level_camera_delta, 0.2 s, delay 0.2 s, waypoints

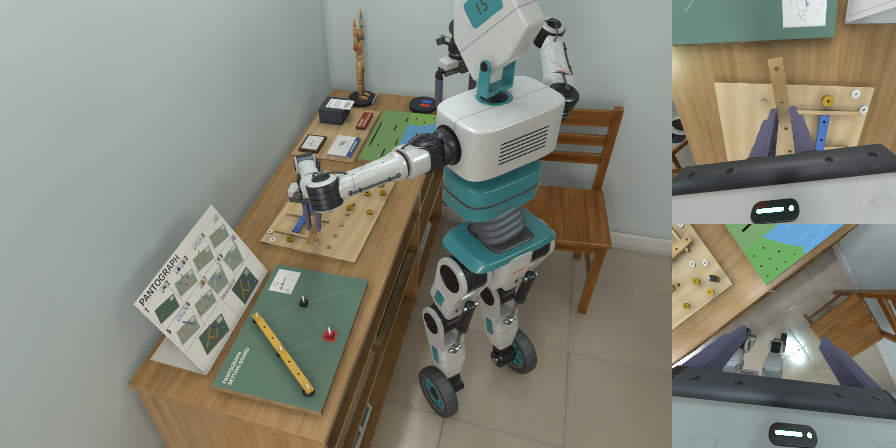R 345 1012 1784, 0 100 0, 88 0 47, 128. L -171 1243 1413, 0 100 1, -98 0 20, 21. Base. Camera 1344, -5 66 75, 100 8 0

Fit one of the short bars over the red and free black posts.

R499500500500500500500 L502498439499484499495 B500500500
